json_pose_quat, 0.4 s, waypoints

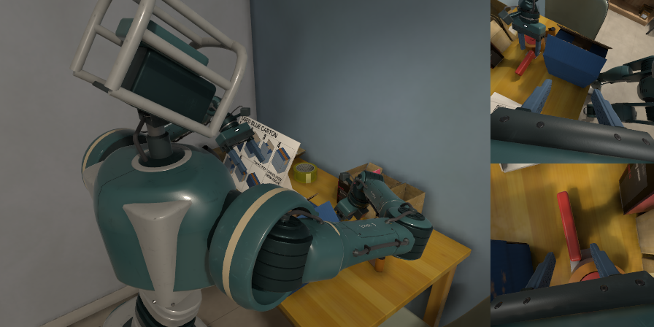R 592 -69 65, 11 42 -90, 97 -25 1, 61. L 404 144 298, -2 -68 -73, -100 4 0, 69. Base. Camera -229 -457 756, 63 62 -46, 67 -73 -7
{"right": {"position": [0.592, -0.069, 0.065], "rotation": [0.133, -0.770, -0.599, -0.177], "gripper": 0.061}, "left": {"position": [0.404, 0.144, 0.298], "rotation": [0.262, 0.646, -0.670, 0.253], "gripper": 0.069}, "base": [0.000, 0.000, 0.000]}

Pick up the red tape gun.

{"right": {"position": [0.600, -0.050, 0.023]}}
